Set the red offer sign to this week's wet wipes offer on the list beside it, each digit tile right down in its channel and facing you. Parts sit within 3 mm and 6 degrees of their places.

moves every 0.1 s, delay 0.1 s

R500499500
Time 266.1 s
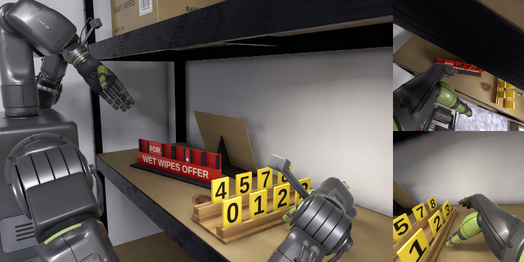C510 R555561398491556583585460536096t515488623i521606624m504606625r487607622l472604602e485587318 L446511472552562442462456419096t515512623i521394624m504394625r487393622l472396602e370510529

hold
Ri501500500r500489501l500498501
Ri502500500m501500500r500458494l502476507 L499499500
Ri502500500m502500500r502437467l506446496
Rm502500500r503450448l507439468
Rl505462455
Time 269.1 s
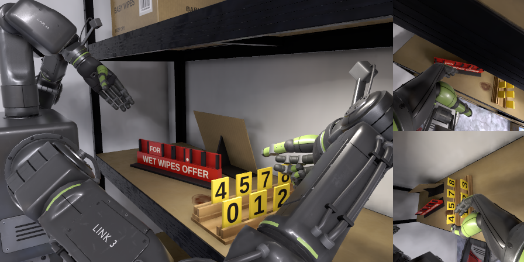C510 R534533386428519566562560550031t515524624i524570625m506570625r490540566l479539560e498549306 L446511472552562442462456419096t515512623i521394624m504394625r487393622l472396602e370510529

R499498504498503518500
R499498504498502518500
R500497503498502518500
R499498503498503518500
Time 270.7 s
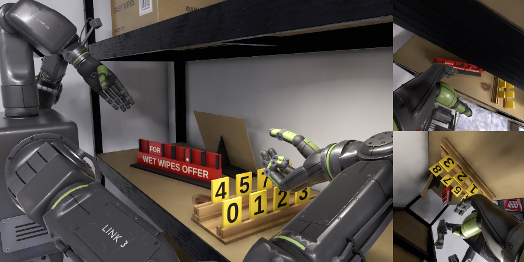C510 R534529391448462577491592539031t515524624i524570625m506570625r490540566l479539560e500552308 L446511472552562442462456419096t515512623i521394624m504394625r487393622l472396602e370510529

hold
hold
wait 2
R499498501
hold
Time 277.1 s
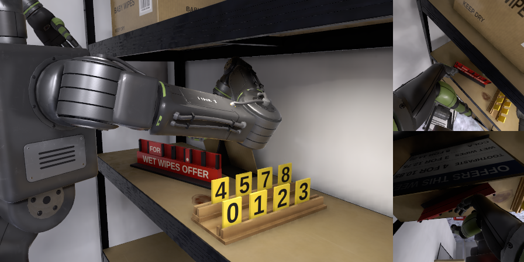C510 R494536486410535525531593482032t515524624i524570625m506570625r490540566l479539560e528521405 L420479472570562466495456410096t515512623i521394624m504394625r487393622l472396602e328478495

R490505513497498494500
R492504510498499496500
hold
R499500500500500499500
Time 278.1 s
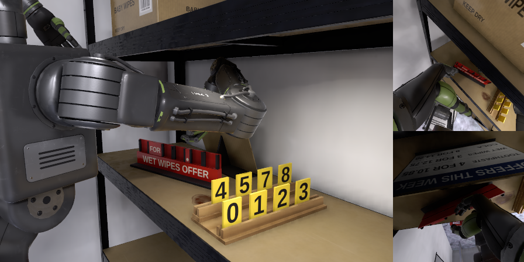C510 R490539493413544521540589478032t515524624i524570625m506570625r490540566l479539560e522518415 L420479472570562466495456410096t515512623i521394624m504394625r487393622l472396602e328478495

hold
hold
R501498497503498496500
R501498496505497492500
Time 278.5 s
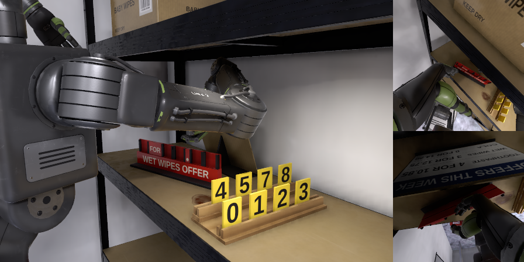C510 R490539492413544521540589479032t515524624i524570625m506570625r490540566l479539560e523518414 L420479472570562466495456410096t515512623i521394624m504394625r487393622l472396602e328478495

R501499495506496489500
R501499494508495487500
R502499494509494485500e507492493
R502499494509494485500
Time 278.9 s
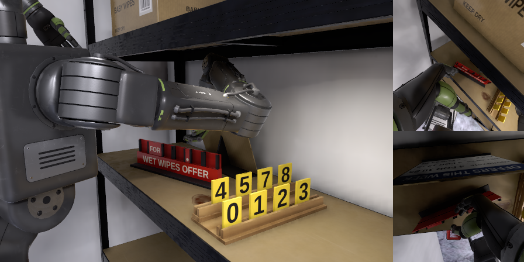C510 R491540491421557520557582491032t515524624i524570625m506570625r490540566l479539560e525516412 L420479472570562466495456410096t515512623i521394624m504394625r487393622l472396602e328478495

R501499494508494485500
R501499494508494485500
R501499494509494485500
R501499494509494485500
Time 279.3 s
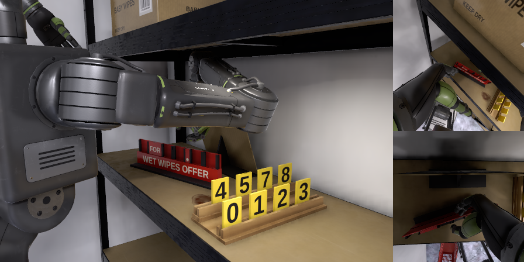C510 R492540489434572522575566506032t515524624i524570625m506570625r490540566l479539560e527514409 L420479472570562466495456410096t515512623i521394624m504394625r487393622l472396602e328478495

R501499494509494485500
R501500493509494485500
R500500493509494485500
R501500494509495485500
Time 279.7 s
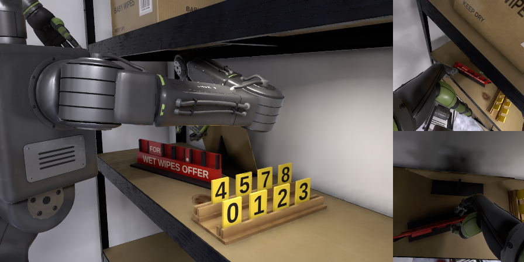C510 R493541487451583527587545521032t515524624i524570625m506570625r490540566l479539560e529513405 L420479472570562466495456410096t515512623i521394624m504394625r487393622l472396602e328478495

R501500494509495485500
R501500493509494485500
R500500493508494485500
R501501493508494485500
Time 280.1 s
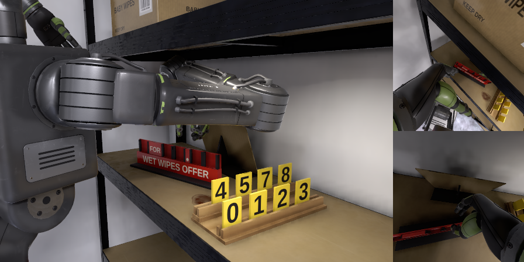C510 R493542485469589534592520533032t515524624i524570625m506570625r490540566l479539560e531512402 L420479472570562466495456410096t515512623i521394624m504394625r487393622l472396602e328478495

R504501492508492486500e506497488
R506501489508490488500
R511499485505486492500
R515499483502483496500
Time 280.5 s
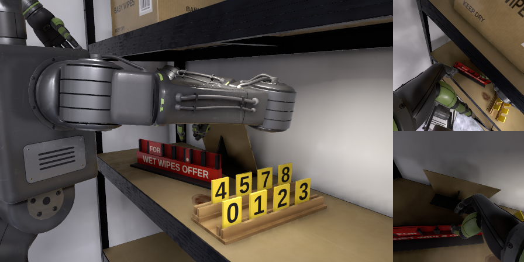C510 R496543481482589541588497547032t515523624i524570625m506570625r490540566l479539560e533512396 L420479472570562466495456410096t515512623i521394624m504394625r487393622l472396602e328478495

R518499482501482498500
R519499482500482499500
R518499483499482499500
R517499483499481499500
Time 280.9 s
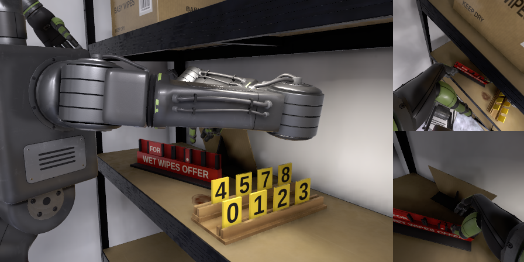C510 R503542474474590535572494569032t515524624i524570625m506570625r490540566l479539560e538512377 L420479471570562466495456410096t515512623i521394624m504394625r487393622l472396602e328478495

R518499482499481499500
R518499482499481500500
R518499483499481500500
R518499483500482499500
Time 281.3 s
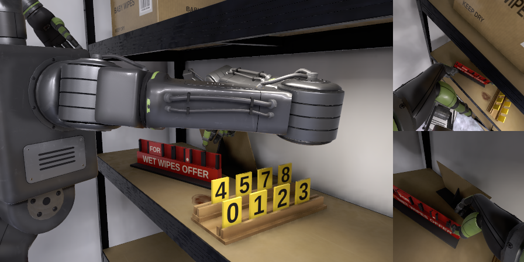C510 R510542466466591525550495587032t515523624i524570625m506570625r490540566l479539560e538510361 L420479471570562466495456410096t515512623i521394624m504394625r487393622l472396602e328478495

R517499483500482498500
R516499483499481499500
R516499483499481499500
R517499482499481499500e499497493
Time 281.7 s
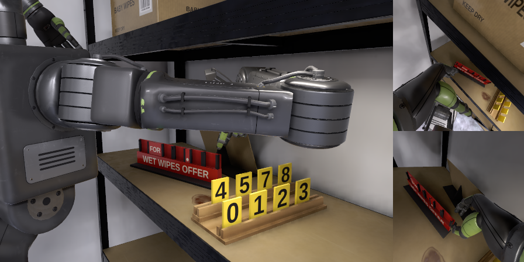C510 R518542458462591514524495597032t515524624i524570625m506570625r490540566l479539560e537509353 L420479471570562466495456410096t515512623i521394624m504394625r487393622l472396602e328478495

R520499479499481499500
R525499475499481500500
R530500469499481501500
R534501465498482501500
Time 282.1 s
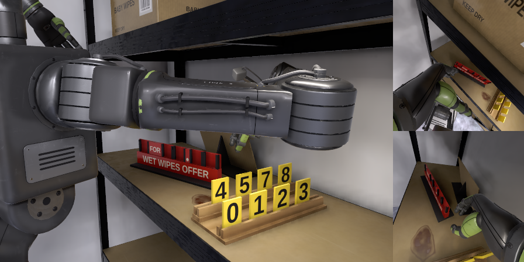C510 R526542449460592504500496600032t515523624i524570625m506570625r490540566l479539560e537509350 L420479471570562466495456410096t515512623i521394624m504394625r487393622l472396602e328478495

R536501463498482501500
R536502464498483501500
R534502466498484501500
R531501469497485501500
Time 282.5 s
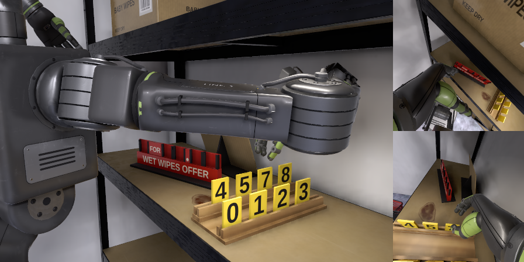C510 R544543431459591490471497596032t515523624i524570625m506570625r490540566l479539560e536510349 L420479471570562466495456410096t515512623i521394624m504394625r487393622l472396602e328478495

R527502472497487500500e503497514
R523503476498488500500
R519503480498490500500
R514504485498492500500
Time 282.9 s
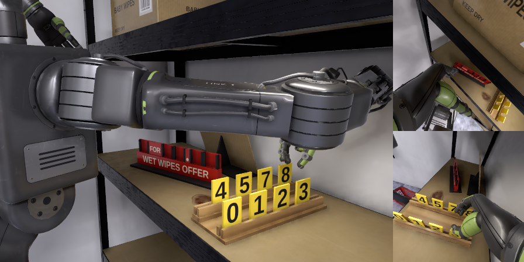C510 R555545418460590480453499588032t515523624i524570625m506570625r490540566l479539560e537509354 L420479471570562466495456410096t515512623i521394624m504394625r487393622l472396602e328478495

R508506491
R502509496
R500506498
R499501499
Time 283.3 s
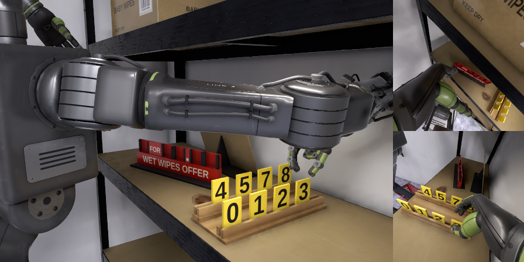C510 R558548415461589477449500586032t515523624i524570625m506570625r490540566l479539560e538510357 L420479471570562466495456410096t515512623i521394624m504394625r487393622l472396602e328478495

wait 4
R498499500
R498498501
hold
hold
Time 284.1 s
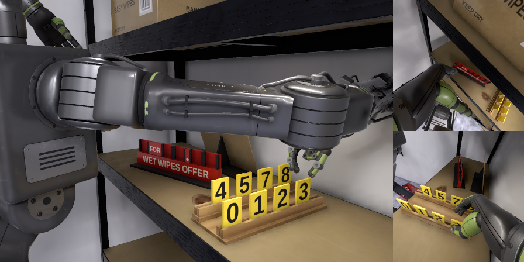C510 R558548415462589477449500586032t515523624i524570625m506570625r490540566l479539560e538511357 L420479471570562466495456410096t515512623i521394624m504394625r487393622l472396602e328478495

hold
R499505501501499499500t500505500i500495500m500495500
R499512502
R499515502t500505500i500495500m500495500
